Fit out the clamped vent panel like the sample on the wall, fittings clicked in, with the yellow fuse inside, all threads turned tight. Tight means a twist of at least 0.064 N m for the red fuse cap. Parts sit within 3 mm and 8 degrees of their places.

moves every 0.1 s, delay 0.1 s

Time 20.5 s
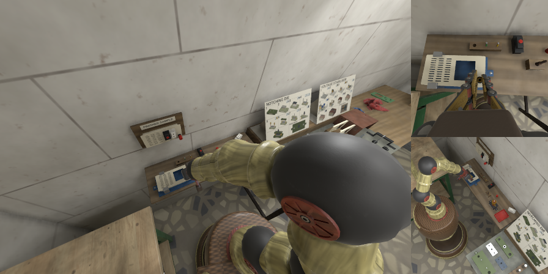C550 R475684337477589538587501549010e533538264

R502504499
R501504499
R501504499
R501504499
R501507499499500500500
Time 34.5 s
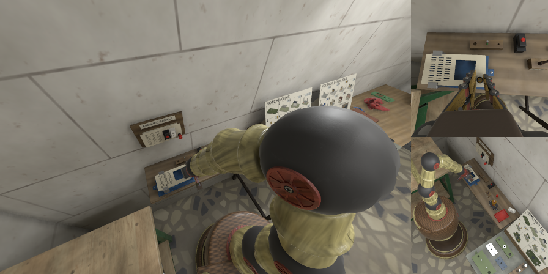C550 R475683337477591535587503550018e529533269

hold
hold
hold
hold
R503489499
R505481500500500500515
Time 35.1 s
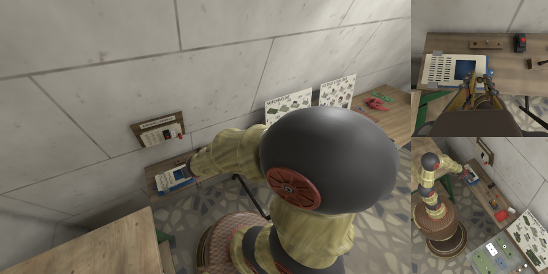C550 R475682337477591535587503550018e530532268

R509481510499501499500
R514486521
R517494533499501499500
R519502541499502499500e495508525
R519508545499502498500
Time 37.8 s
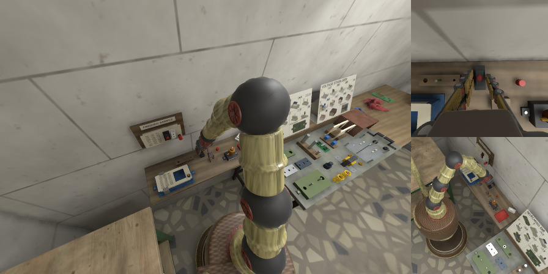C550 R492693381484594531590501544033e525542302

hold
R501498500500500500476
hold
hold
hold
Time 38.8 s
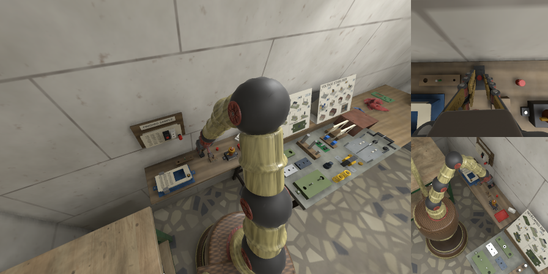C550 R492693381484594531590501544021e525542302

hold
hold
hold
R503490496
R503481491
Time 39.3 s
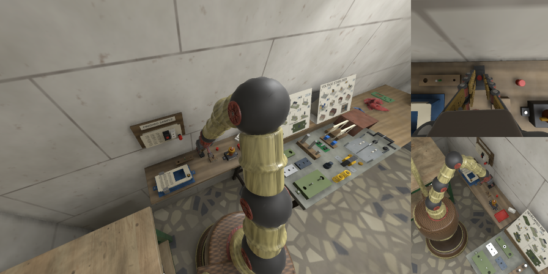C550 R492692380484594531590501544020e526541301

R500472482
R494471472
R482478465500501500500
R471489461
R465495459
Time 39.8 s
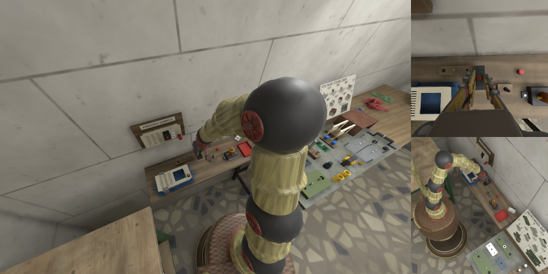C550 R484681367484593532590500544020e526534285

R464494459
R465494458500501500500
R466494458
R466495460
R469496463
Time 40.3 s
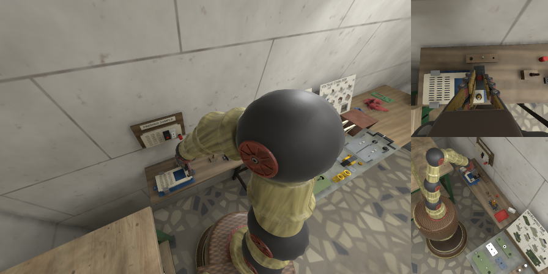C550 R466678346486593533590499543020e523532274

R475497470
R482499477499501501500
R490502486
R496504493499500501500
R500504498
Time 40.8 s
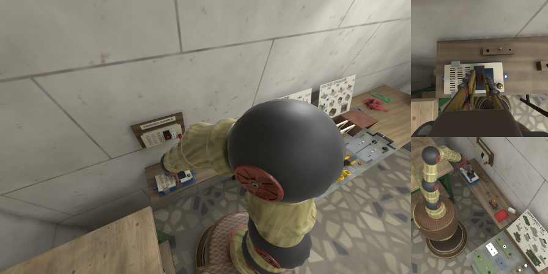C550 R458679336485593532591500542020e520532271

R501502499
R501500499
hold
hold
hold
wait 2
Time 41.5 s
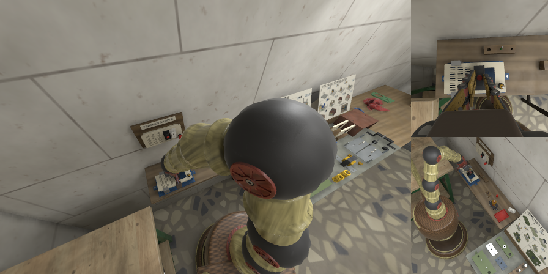C550 R457680336485594532591500542020e519533272

R502499499
R502500499
R502501499
R502501499
R502502499
R501503499
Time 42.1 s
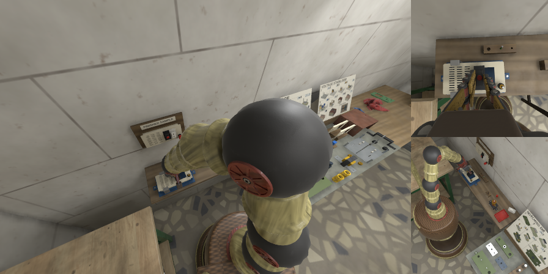C550 R458681335485594532591500542020e519533272

R501504500
R501504500
R501504499499500501500
R501503499
R501504499
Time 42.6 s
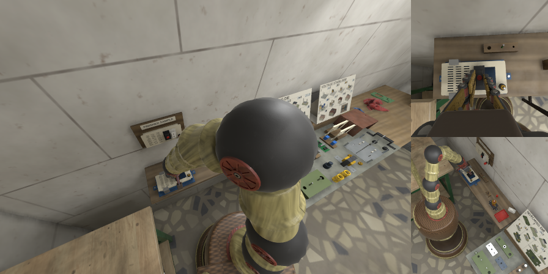C550 R458684336484594531591501542020e517534274

R501504499
R501504499
R501504499
R501505500
R501508500
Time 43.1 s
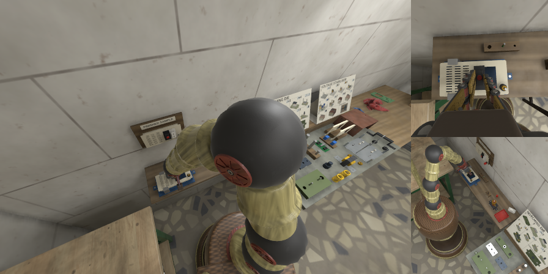C550 R457686336484594532591501542020e515535276

R501510500
R501513500
R500499500500500500500
hold
hold
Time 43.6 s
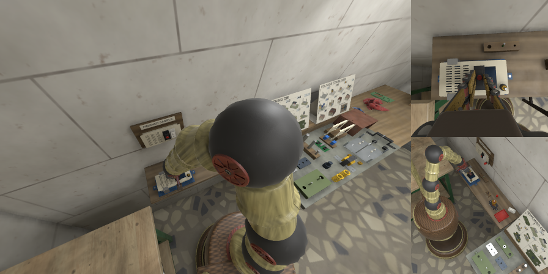C550 R457686336485594531591501542020e515535275

hold
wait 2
R501497500500500501500
R501496500
hold
hold
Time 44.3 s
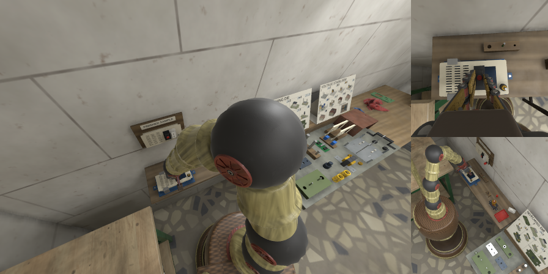C550 R458686336484594531591501542020e516535275

hold
R502498499500500500500
hold
hold
hold
R501498499
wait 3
R501498499500500500512
R501497500
R501496500
hold
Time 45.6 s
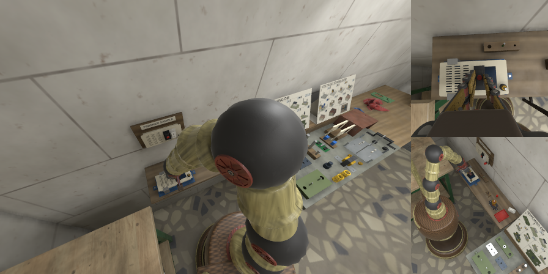C550 R458686336484594531591501542020e516535275

R501495500
hold
hold
hold
R501499499
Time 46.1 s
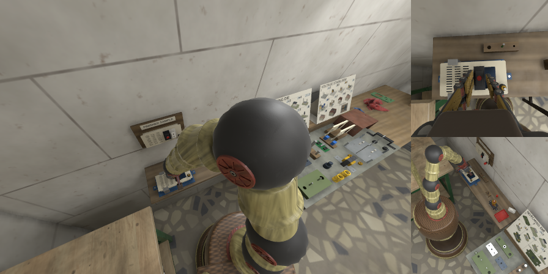C550 R458685336484594531591501542032e516535275

hold
hold
R502487498
R504474497500499500500
R510462498500498500500
R518458501500498500522
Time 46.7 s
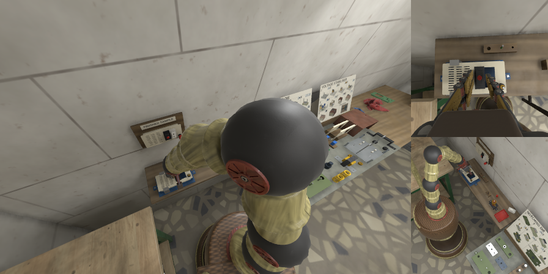C550 R460676335484594531590501543032e524531269

R528463510500497500500
R536472519499495500500
R542485526499494500500
R544494530500495499500
R545499530501495499500
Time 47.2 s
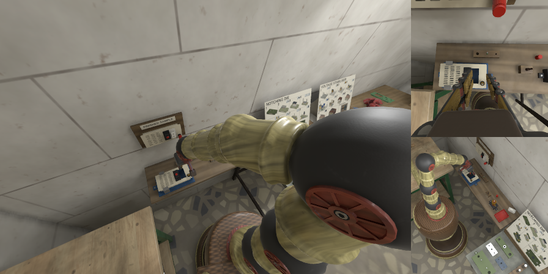C550 R477664346481594529586502551047e536528263

R545500530501495499500
R546500530501496499500
R546501530501496499500
R546501530501496499500
R546501531501496499500
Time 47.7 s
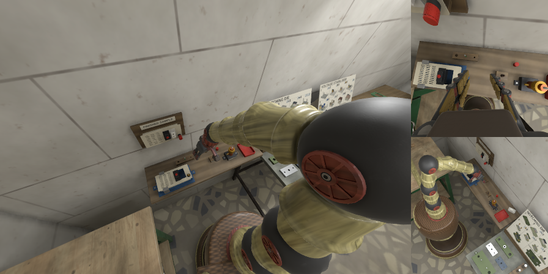C550 R498665360478594528582502558054e539529269

R546501531501495499500
R546501530500495499500
R546501530500496499500
R545501530501496499500
R545501530501496499500
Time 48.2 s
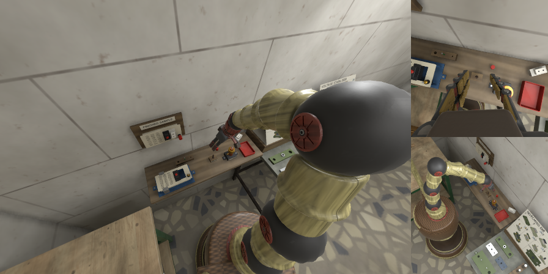C550 R521665377475593526576503565054e543532281

R545501529501496499500
R545501529501496499500
R544501529500496499500
R544500530500496499500
R544501530501495499500
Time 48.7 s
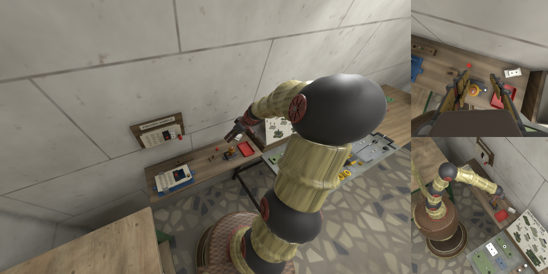C550 R544666393473593523570502571054e552538296

R543503530501494499500
R541506530501494499500
R533516530501495499500
R524527528501497499500
R511534522
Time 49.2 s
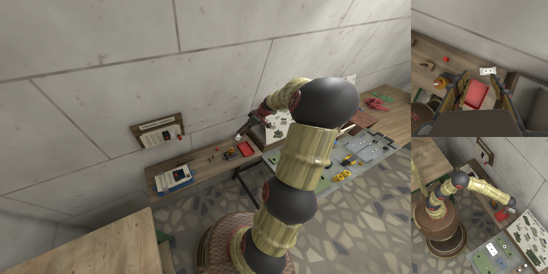C550 R565674411471593521562502578054e561549313

R500532515501499499500
R494524507
R493516503
R495509500501500500500
R497505500
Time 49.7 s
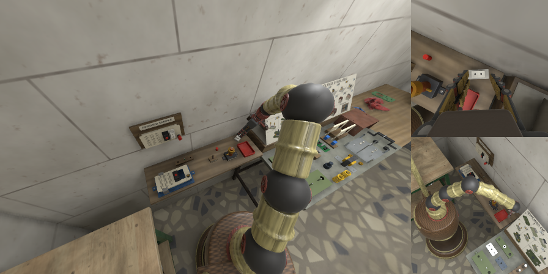C550 R564686415471593521561501579054e563556321

R499501500
hold
hold
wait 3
R497499499
hold
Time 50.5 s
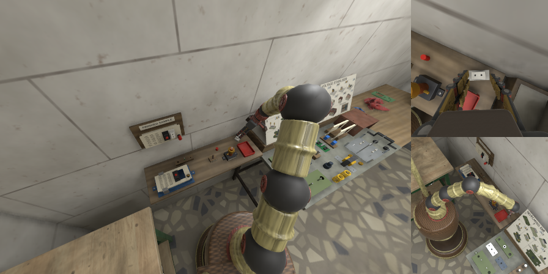C550 R564687416471593521561501579054e563556321

R497498498
hold
hold
hold
hold
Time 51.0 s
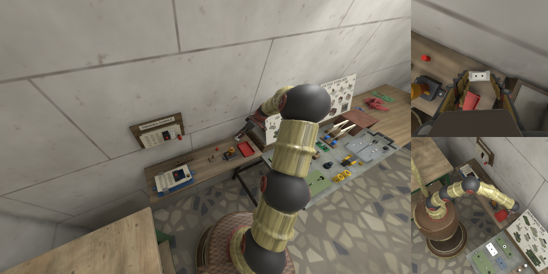C550 R563687416471593521561501579054e563556321

hold
R499504499
R498509499500501499500
R497510499
R496507501
R497506500
R498504500
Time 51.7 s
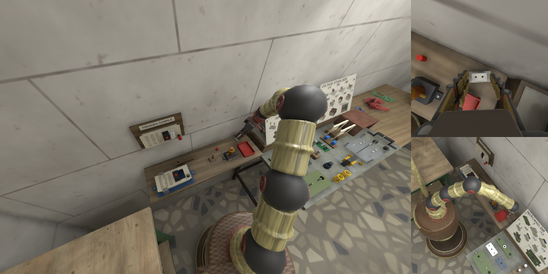C550 R562692416472594521562501579054e563558323

R499501499
hold
R499498498500500500475
hold
R499499499
hold
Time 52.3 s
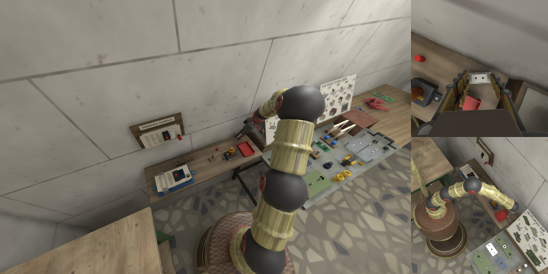C550 R562693416472594521562501579051e563558324

hold
hold
hold
hold
hold
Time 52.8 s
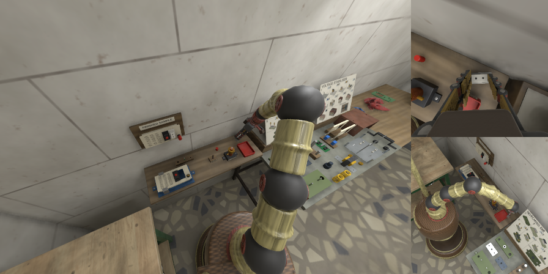C550 R562693416472594521562501579042e563559324

hold
R500489498500499500500
R499478498500498500500
R496465496501497500500
R491460492501495500500
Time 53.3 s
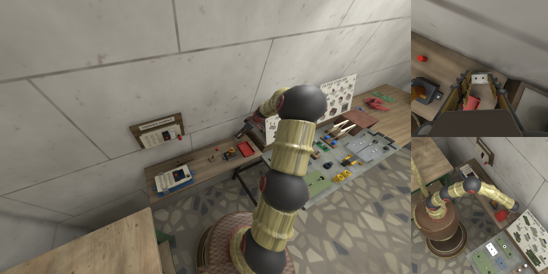C550 R561686415471593521560500580042e562555320

R481467484500492500500
R470481477499489500500
R462492471499487500500
R458495468500487501500
R456495466500487501500
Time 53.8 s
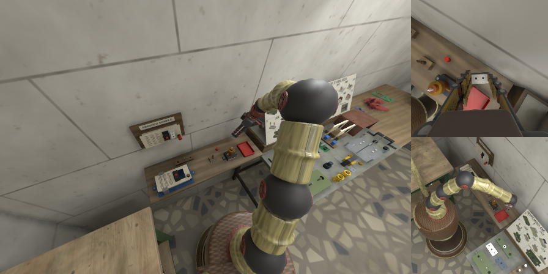C550 R548677405469594516545500589042e554547310

R457495465500487500500
R457495465500487500500
R457495466499487501500
R458495466499487501500
R458495466499487501500
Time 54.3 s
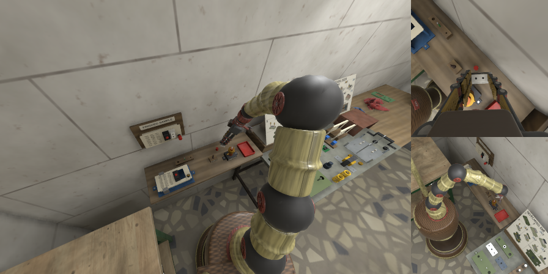C550 R526675388466594508523500597042e546541301

R457495466500487501500
R457495466500487501500
R458495465500487501500
R458495465499487501500
R458495466499487501500
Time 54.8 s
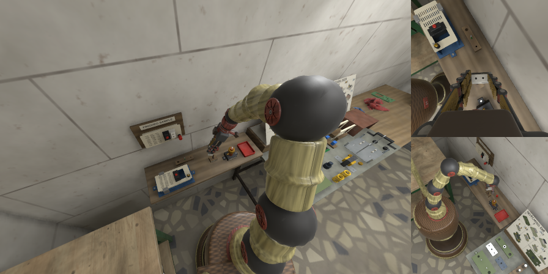C550 R503673370465594500499500600042e538537292

R458495466499487501500
R459495467500487501500
R459495466500487501500
R458495466500487501500
R459496467499488501500
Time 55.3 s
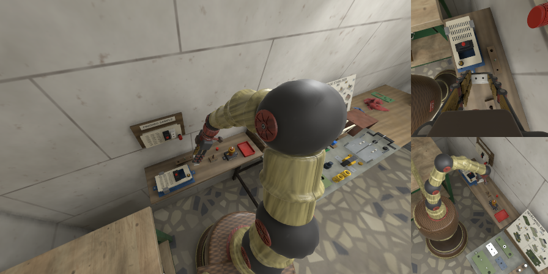C550 R479671351466594491473500596042e531535284

R465500471499488501500
R472506477500489501500
R482512486500493501500e486505512
R491517492499496501500e487506516
R497514497e491506514
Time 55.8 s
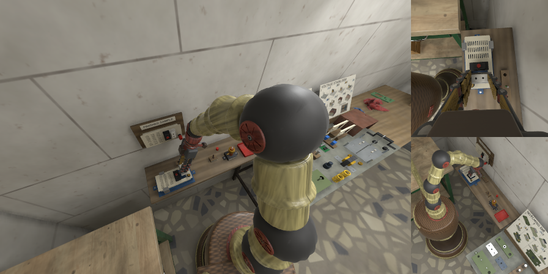C550 R466676340468593485458501591042e525537286

R500510499e494505510
R501504499501500501500e496503506
Re496502506
R501499499
hold
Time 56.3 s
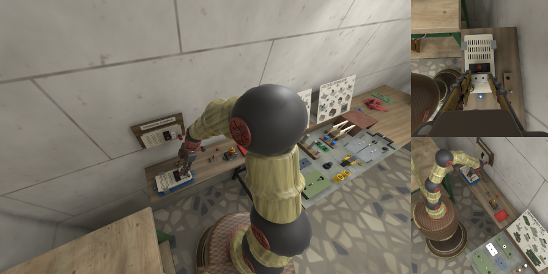C550 R465680340467593485458500591042e523538288

hold
hold
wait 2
R502498499
R503498499
hold
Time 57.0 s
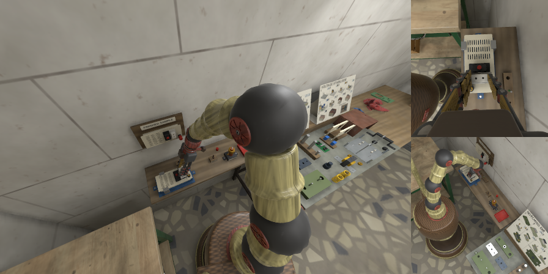C550 R465680340467593485458500591042e524538288

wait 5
R502499500
R502500500
R501501500500501500500
R501501499
R501502499
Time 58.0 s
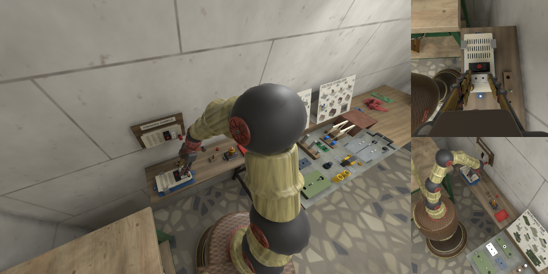C550 R466681340467593485459500591042e523538289

R501503499
R501504499
R501504499
R501504499500500499500
R501504499
